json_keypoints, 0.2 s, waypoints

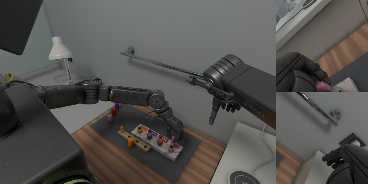R 541 -175 1133, 0 0 -100, 100 0 0, 81, tips 13 -10 103, 18 89 104, 3 90 105, -11 90 102, -24 88 86. L 553 -22 893, 0 1 -100, -26 97 1, 7, tips 13 -29 104, 21 -48 105, 5 -49 104, -9 -36 47, -18 -35 43. Base. Camera 79 -296 1478, 58 61 -54, 72 -70 -1
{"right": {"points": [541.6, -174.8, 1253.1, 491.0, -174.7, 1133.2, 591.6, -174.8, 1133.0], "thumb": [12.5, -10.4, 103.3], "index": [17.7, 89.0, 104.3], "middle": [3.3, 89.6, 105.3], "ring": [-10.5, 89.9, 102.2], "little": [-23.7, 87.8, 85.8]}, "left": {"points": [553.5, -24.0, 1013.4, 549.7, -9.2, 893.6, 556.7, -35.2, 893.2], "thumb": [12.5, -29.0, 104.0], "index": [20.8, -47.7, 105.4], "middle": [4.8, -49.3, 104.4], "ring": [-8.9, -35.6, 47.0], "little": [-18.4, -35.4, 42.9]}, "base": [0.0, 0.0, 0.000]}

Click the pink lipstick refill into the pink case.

{"right": {"points": [541.9, -174.8, 1253.0, 491.1, -174.8, 1133.2, 591.7, -174.9, 1132.8]}, "left": {"points": [555.6, -21.4, 1010.6, 550.8, -11.3, 890.7, 556.0, -30.6, 890.5], "thumb": [14.3, -41.6, 100.1], "index": [18.4, -41.1, 103.2], "middle": [4.7, -43.7, 101.8], "ring": [-9.0, -35.7, 46.7], "little": [-18.1, -35.4, 43.0]}}
